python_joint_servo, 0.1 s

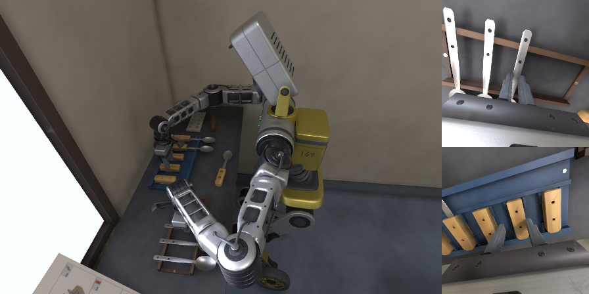R joints 89 -5 -93 56 -89 87 -124, 500 65 58, 0 0 -100, -9 100 0, 44. L joints 109 85 -122 128 -96 79 50, 313 337 32, 0 0 -100, 12 -99 0, 13. Torso joints 318. Base. Camera 68 722 792, 20 -72 -66, -97 -24 -3
right.servo_j([1.546, -0.084, -1.627, 0.985, -1.560, 1.515, -2.166])
right.gripper.move(0.044)
left.servo_j([1.909, 1.482, -2.121, 2.241, -1.681, 1.386, 0.881])
left.gripper.move(0.013)
torso.move(0.318)
base.move(0.000, 0.000, 0.000)

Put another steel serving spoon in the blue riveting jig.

right.servo_j([1.575, 0.052, -1.615, 1.137, -1.547, 1.536, -2.036])
right.gripper.move(0.041)
left.servo_j([1.922, 1.480, -2.104, 2.247, -1.662, 1.409, 0.886])
left.gripper.move(0.000)
